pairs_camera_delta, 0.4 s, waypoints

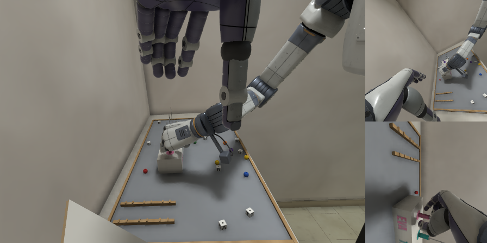R -39 89 609, -26 36 90, -92 18 -34, 16, tips 15 25 125, 15 69 126, 7 43 73, -10 40 64, -22 40 57. L 18 -37 200, -4 80 59, 41 56 -72, 96, tips 15 12 123, 21 -106 124, 4 -106 125, -13 -107 122, -28 -104 102. Base. Camera 408, -7 -92 -39

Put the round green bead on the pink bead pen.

R: position x=+42 y=-18 z=-2 rotation rx=-10.8 ry=+4.1 rz=-3.4 grip=-2 thumb thumb_x=+0 thumb_y=+1 thumb_z=+0 index index_x=+0 index_y=-2 index_z=+0 middle middle_x=+0 middle_y=+0 middle_z=+0 ring ring_x=+0 ring_y=+0 ring_z=+1 little little_x=+0 little_y=-1 little_z=+2 | L: position x=+0 y=+0 z=+0 | base forward=+0 left=+0 turn_left=+0.0
